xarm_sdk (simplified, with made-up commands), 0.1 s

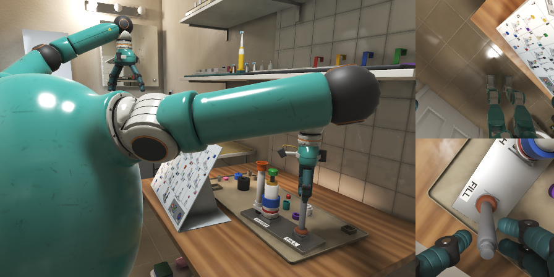R 370 -509 156, -1 -2 -100, 100 3 -1, 25, tips 0 -21 145, 12 21 146, -12 21 146. L 492 193 442, 0 0 -100, 0 -100 0, 126, tips 0 75 145, 12 -74 147, -12 -74 147. Base. Camera -388 -502 463, 91 35 -21, 36 -93 1
right.set_servo_cartesian([370.1, -509.4, 155.9, -179.6, 0.9, 91.8])
right.set_gripper_position(167)
right.move_thumb(0.0, -21.2, 145.5)
right.move_index(11.5, 20.6, 146.4)
right.move_middle(-11.5, 20.6, 146.4)
left.set_servo_cartesian([492.0, 192.6, 442.0, 179.8, 0.0, -0.1])
left.set_gripper_position(850)
left.move_thumb(0.0, 75.1, 145.4)
left.move_index(11.5, -74.0, 146.6)
left.move_middle(-11.5, -74.0, 146.5)
base.move(0.0, 0.0, 0.0)

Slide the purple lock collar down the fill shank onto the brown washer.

right.set_servo_cartesian([370.2, -509.4, 156.1, -179.7, 0.9, 91.8])
right.set_gripper_position(193)
right.move_thumb(0.0, -23.5, 145.4)
right.move_index(11.5, 22.9, 146.4)
right.move_middle(-11.5, 22.9, 146.3)
left.set_servo_cartesian([492.1, 192.7, 441.9, 179.8, 0.0, 0.0])
base.move(0.1, 0.1, 0.0)
